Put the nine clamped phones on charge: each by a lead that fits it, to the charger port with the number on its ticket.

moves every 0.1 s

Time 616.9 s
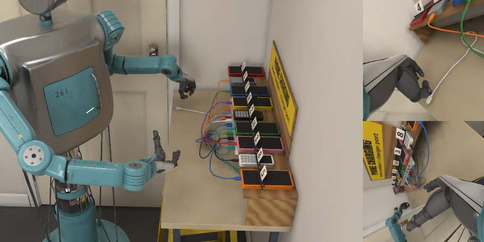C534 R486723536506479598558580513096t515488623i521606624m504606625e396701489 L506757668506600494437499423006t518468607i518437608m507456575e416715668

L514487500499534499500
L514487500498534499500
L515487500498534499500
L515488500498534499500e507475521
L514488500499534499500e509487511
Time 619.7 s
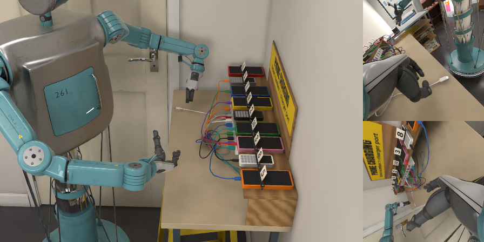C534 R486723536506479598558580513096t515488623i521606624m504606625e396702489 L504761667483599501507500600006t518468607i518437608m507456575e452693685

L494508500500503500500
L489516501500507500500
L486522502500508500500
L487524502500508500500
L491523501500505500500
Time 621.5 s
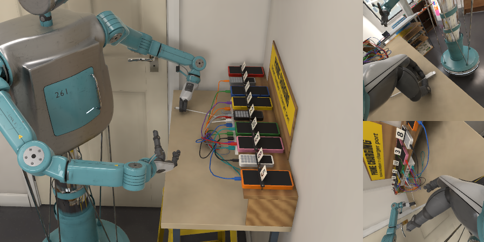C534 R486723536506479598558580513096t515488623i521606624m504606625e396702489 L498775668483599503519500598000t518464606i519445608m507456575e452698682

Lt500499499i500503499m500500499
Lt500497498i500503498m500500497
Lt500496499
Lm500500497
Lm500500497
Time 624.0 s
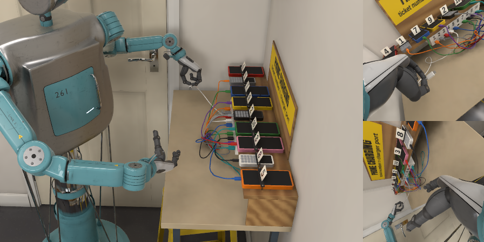C534 R486723536506479598558580513096t515488623i521606624m504606625e396702489 L509745674499597477400500507000t516462606i519448608m507456567e415702681

L511487516498469499500t503486492i503513491
L511487516498469500500
L512487516498469500500t503485491i503514490m500500498
L512488516498468500500
L512489515498468499500t503484490i503515489
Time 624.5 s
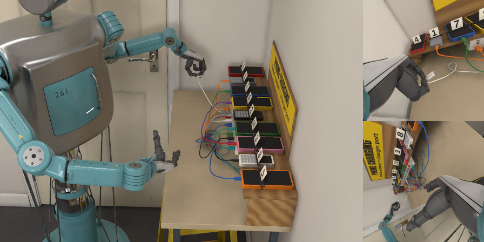C534 R486723536506480598558580513096t515488623i521606624m504606625e396701489 L516738683513596477413500451000t516461606i519448608m507456565e417708676

L513491515499469499500
L516496515499469499500t503483489i503516488m499499499
L519502514499469499500
L521505514500469499500t504482489i504517487
L521506514500469499500
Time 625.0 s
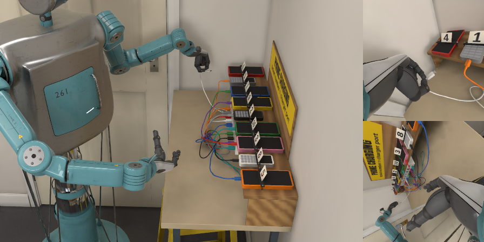C534 R486723536506480598558580513096t515488623i521606624m504606625e396702489 L525737691526595486453500412000t516461606i519448608m506455564e431716670

L522507512500470499500
L522507508500473500500
L520506504500479500500
L516506501501485500500
L509504500501492500500
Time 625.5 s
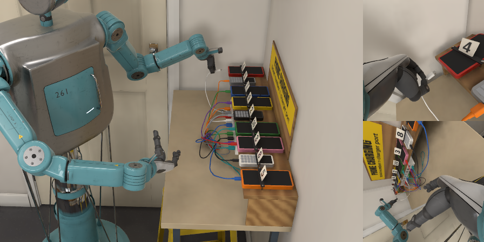C534 R486723536506480598558580513096t515488623i521606624m504606625e396701489 L535740696531595498495500400000t516461606i519448609m506455564e450718663

Lt504484490i504516488m500500499
Lt503488493i503512492m500500498
Lt502491495i502509494
hold
hold
Lm500500501
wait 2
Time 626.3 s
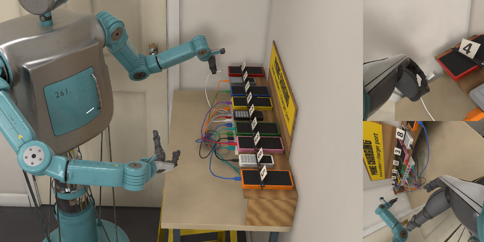C534 R486723536506479598558580513096t515488623i521606624m504606625e396701489 L536741696531595500497500400000t516461606i519448609m506455562e451717663

L503500500501500505500
L506499499502501510500
L509497499504501513500
L509498500504501513500e523483507
L508498500502501509500
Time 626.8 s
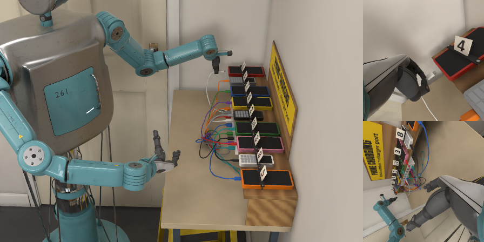C534 R486723536506480598558580513096t515488623i521606624m504606625e396701489 L538740696517599503496504400000t516462607i519448609m506455563e460712665

L507499500
hold
hold
hold
L501499500503500500500
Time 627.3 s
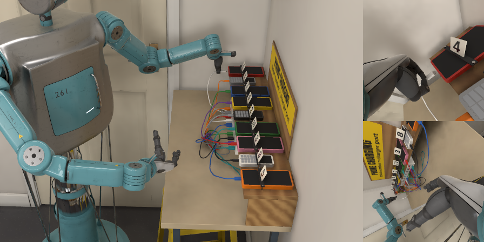C534 R486723536506479598558580513096t515488623i521606624m504606625e396701489 L540740696511599504495504400000t516462607i519448609m506455563e462710665

L503499499506500500500
L505499499
L506500500
L505500500i502510494
Lt503488493i502511492
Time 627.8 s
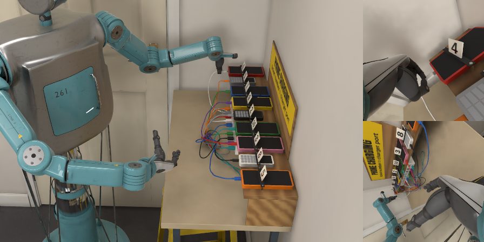C534 R486723536506479598558580513096t515488623i521606624m504606625e396701489 L542740696511599509495510401000t516461606i519448609m506455563e463710665

Lt504487492i503513491
Lt504485491i503515490
Lt504483490i503516488
L505500499t504484490
L507500499t504485491i503514489
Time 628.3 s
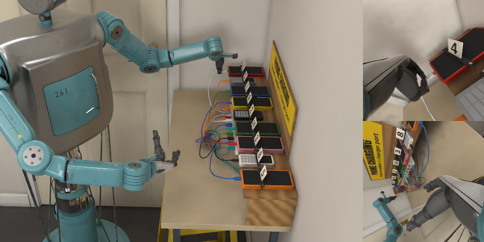C534 R486723536506479598558580513096t515488623i521606624m504606625e396701489 L542740696511599509495510401000t515461607i519448609m506455563e464710665

L509499498500499500500t504487492i503513490
L510499498t504488493i503512491
L510499498500499499500
Lt504489494i503512492
L506499499i502511492
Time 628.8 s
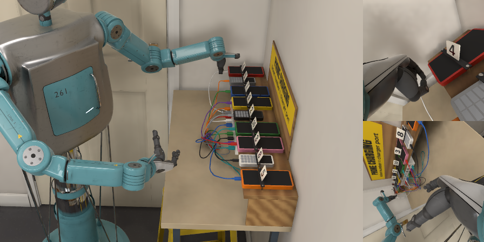C534 R486723536506479598558580513096t515488623i521606624m504606625e396701489 L543740696511599509497510401000t515461606i519448609m506455563e466709664

L504500500
L502500500
hold
hold
hold
Lt503491495i501509493m500500501
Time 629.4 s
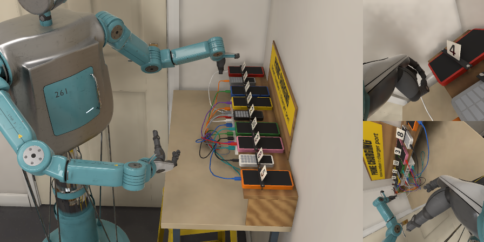C534 R486723536506479598558580513096t515488623i521606624m504606625e396701489 L543740696511599509497510401000t515461607i520448609m506455563e465709664

Lt503497497i500502496m500501505
Lt502505501i499493499m500501509
Lt503507500i499490499m500501508
Lt502508501i498490500m500500503
Lt501506500m500500502
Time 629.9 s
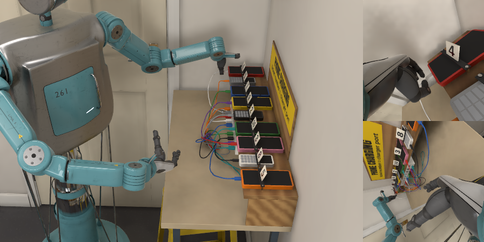C534 R486723536506480598558580513096t515488623i521606624m504606625e396701489 L544740696511599509497510401004t517467606i518439607m506456571e466709664

Lt502504501i500498501m500500502
Lt501502500
L498497500500501499500t500499500i500501500m500500502
L494492500499501495500
L488489500498503493500m500500501
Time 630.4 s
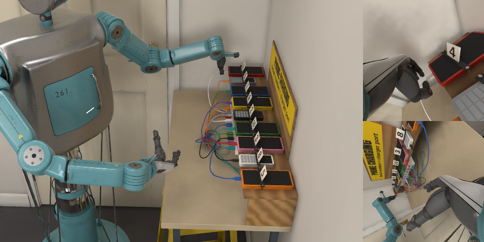C534 R486723536506479598558580513096t515488623i521606624m504606625e396701489 L543738696514599509496509401008t518470606i518437608m506457574e464710665

L480488501496505492500t500499500
L475488502494506492500
L474490502494507493500
L478492501495506494500
L483494501496505496500
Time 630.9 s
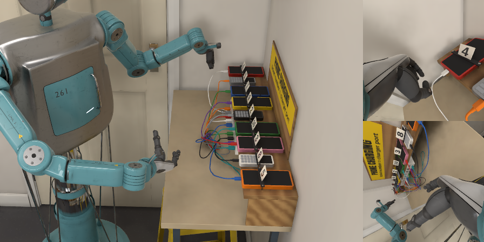C534 R486723536506479598558580513096t515488623i521606624m504606625e396701489 L532732696528596498487502401007t518469606i518437608m506457574e448716666

L490496501497503497500
L495498500
hold
hold
hold
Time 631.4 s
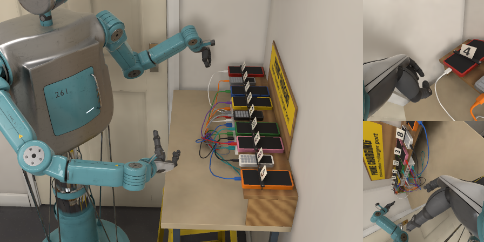C534 R486723536506479598558580513096t515488623i521606624m504606625e396701489 L529731695531595495484500401007t518469606i518437608m506457574e444717666

L490495495500504501500t499506501i499494500e489499505
L477488489501509502500t499511500i499489500
L464482483501514502500t497513501i498487500
L457478480501517502500t498510500
L456477479500517502500
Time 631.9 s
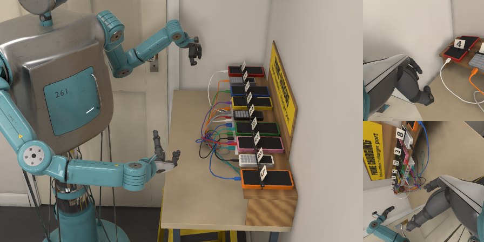C534 R486723536506479598558580513096t515488623i521606624m504606625e396701489 L513723687527596490463501407027t515482607i516424608m506456574e432717668

L460479480500516503500e467496504
L468484484500513502500t501500500e475495504
L478489489500509502500e483497502
L488495494500505501500
hold
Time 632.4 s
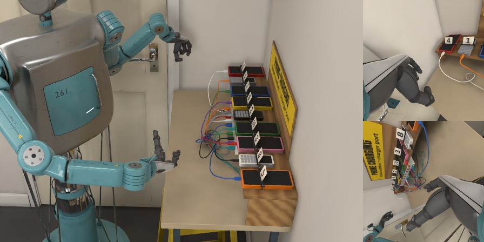C534 R486723536506480598558580513096t515488623i521606624m504606625e396701489 L501717681523597487448501415028t516483607i516423608m506456574e420716668

L500500500
hold
hold
hold
hold
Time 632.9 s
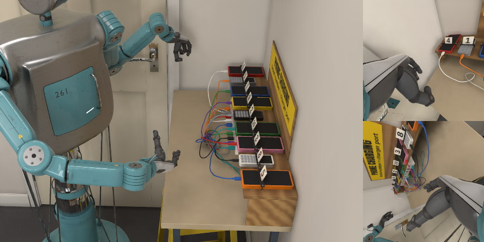C534 R486723536506479598558580513096t515488623i521606624m504606625e396701489 L501717681522597487448500415028t516483607i516423608m506456574e420716668

hold
hold
hold
hold
hold
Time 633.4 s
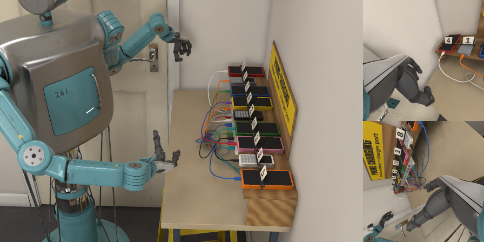C534 R486723536506479598558580513096t515488623i521606624m504606625e396701489 L501717681522597487448500415028t516483607i516423608m506456574e420716668

done
